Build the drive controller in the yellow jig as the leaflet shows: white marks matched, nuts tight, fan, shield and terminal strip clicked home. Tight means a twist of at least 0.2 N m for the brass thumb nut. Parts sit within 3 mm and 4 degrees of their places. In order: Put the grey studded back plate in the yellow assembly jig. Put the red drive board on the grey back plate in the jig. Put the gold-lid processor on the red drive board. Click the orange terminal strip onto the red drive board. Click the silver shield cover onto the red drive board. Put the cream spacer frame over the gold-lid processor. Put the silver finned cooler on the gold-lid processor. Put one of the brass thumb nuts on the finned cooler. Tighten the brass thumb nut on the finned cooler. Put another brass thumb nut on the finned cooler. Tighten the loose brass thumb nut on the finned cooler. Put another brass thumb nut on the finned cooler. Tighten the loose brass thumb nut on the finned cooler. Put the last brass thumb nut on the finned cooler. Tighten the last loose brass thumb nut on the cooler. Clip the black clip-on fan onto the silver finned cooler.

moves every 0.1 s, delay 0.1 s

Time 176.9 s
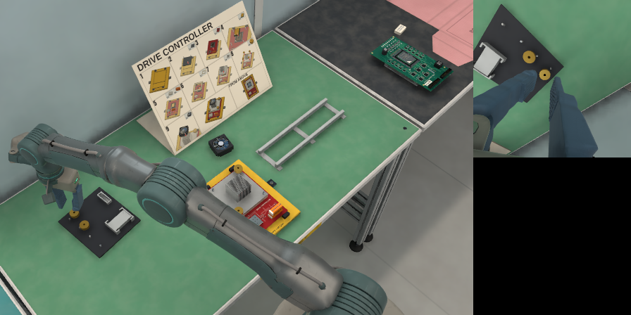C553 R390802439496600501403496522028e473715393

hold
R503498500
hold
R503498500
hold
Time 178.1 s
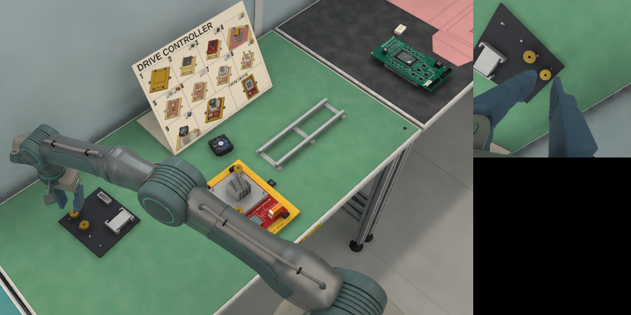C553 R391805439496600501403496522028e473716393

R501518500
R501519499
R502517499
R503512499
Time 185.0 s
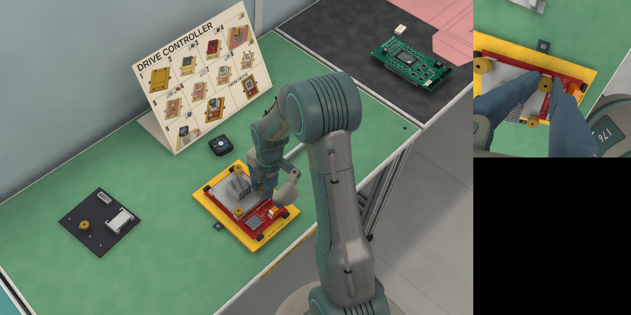C553 R525808450503600497570496429023e539664402

hold
hold
R498501498500513500500
R497501497500529500500
R496501497500543501500
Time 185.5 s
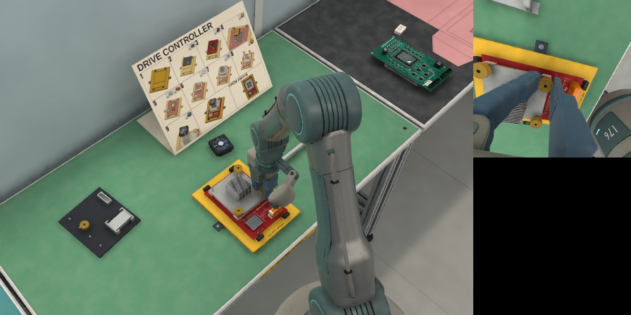C553 R525808450503600497554496416022e539664402

R495501497500552501500
R494501498500556501500
R494501499500557501500
R494501501500557501500
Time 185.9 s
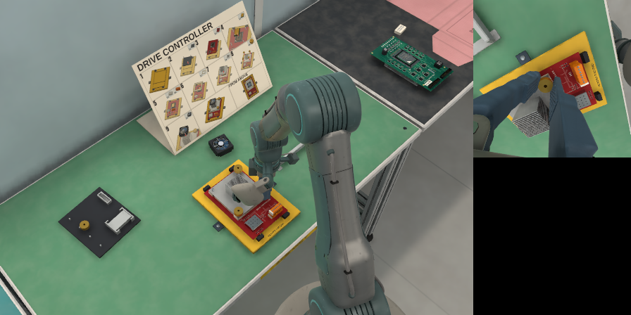C553 R523808450500600496477496403022e539664402

R494501502500557501500
R495501503500557501500
R496501504501557502500
R497501505501557501500
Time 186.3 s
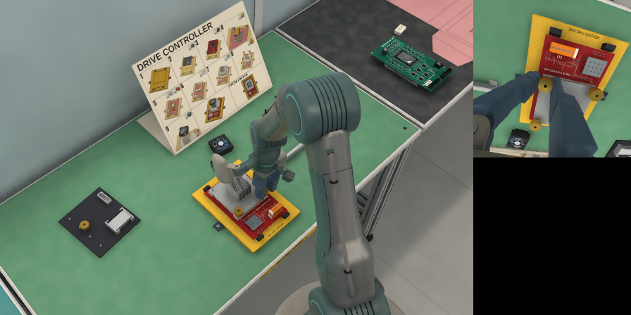C553 R521808451497600498412496453022e539664402

R499501505500557501500
R500501505501557501500
R502500505501557501500
R503500505501556501500
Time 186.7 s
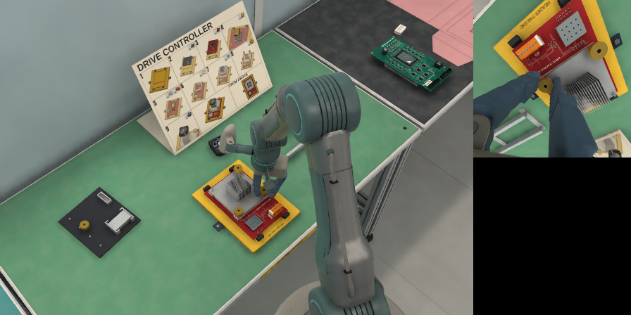C553 R520808453496600501406496535022e539664402

R504500504500556501500
R505500503500557500500
R506500502501557500500
R507500501501557500500
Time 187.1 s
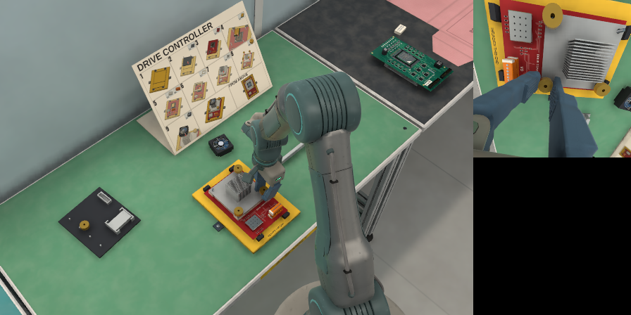C553 R522808455498600504464496593022e539664402

R507500500500557500500
R507500498500557500500
R506500497500555500500
R505500496500548500500
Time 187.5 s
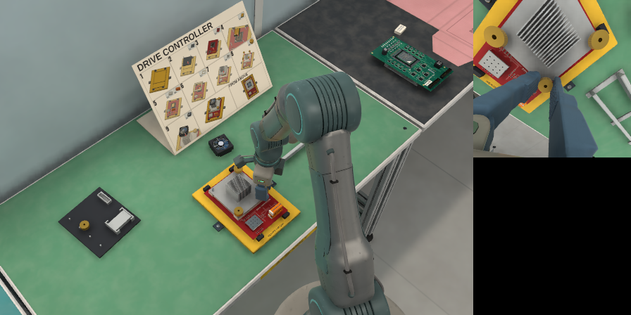C553 R524808455501600504545496589022e539664402

R504500496500537500500
R502500497500521500500
hold
R501500498
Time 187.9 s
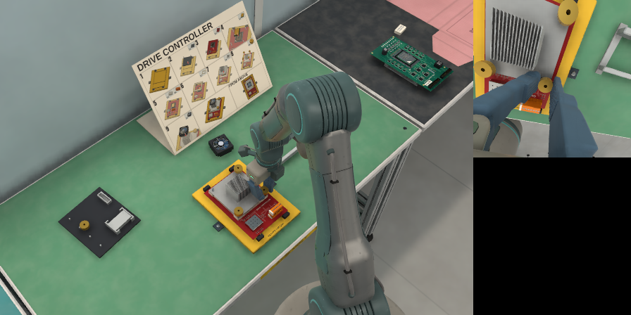C553 R525808455503600504573495568022e539664402

hold
R501500498499500500510
R501500499499500500508
R502499500500496499500
R499498501501475499500
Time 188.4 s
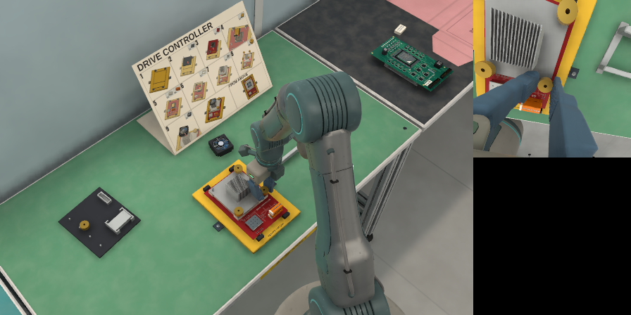C553 R526808455503600503573496569033e539664403

R496498503501453499500
R494498503501443500500
R493498502501441500500
R493498499502441500500
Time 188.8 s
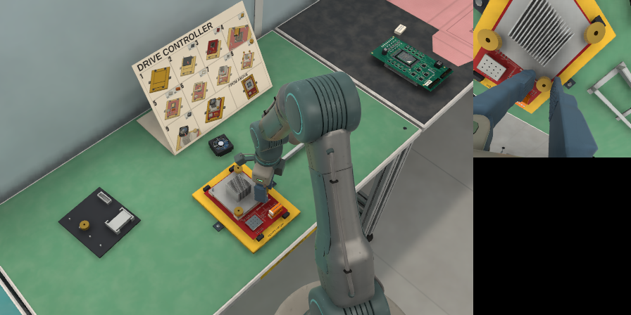C553 R524808456501600505513495599031e539664403

R492498497502441500500
R493498496501441500500
R494499495501441501500
R495499493501440501500
